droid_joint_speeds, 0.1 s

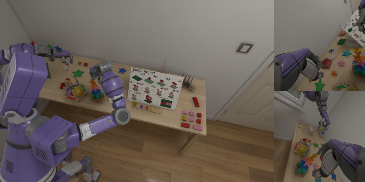R joints 95 38 -45 101 88 -82 -13, 513 -73 1087, 3 8 -100, 37 92 8, 54, tips 15 12 125, 24 81 126, 7 81 125, -10 40 66. L joints 136 59 -101 110 75 -59 43, 557 191 1088, 8 -3 -100, -96 26 -9, 12, tips 15 -33 125, 24 -60 126, 7 -60 126, -10 -40 66. Torso joints 431. Base. Camera -21 -608 1909, 55 23 -80, 42 -91 2

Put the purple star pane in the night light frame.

[0.00, 0.01, 0.00, 0.01, 0.00, 0.00, 0.01, 0.44, 0.000, 0.000, 0.000, 0.000, 0.000, 0.000, 0.000, 0.000, 0.000, 0.000, 0.000, 0.000, 0.01, 0.00, 0.00, 0.01, 0.00, -0.01, 0.01, 0.87, 0.000, 0.000, 0.000, 0.000, 0.000, 0.000, 0.000, 0.000, 0.000, 0.000, 0.000, 0.000, 0.000, 0.039, -0.098, 0.02]
